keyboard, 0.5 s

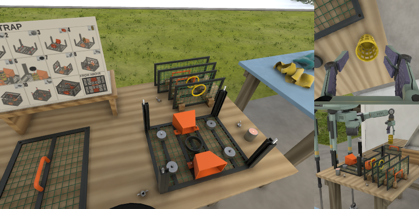R -561 424 -3, 0 100 0, -11 0 -99, 80. Base. Head -24 44. Camera 549, 0 69 72, 100 0 0

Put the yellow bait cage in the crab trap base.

> d1 f33
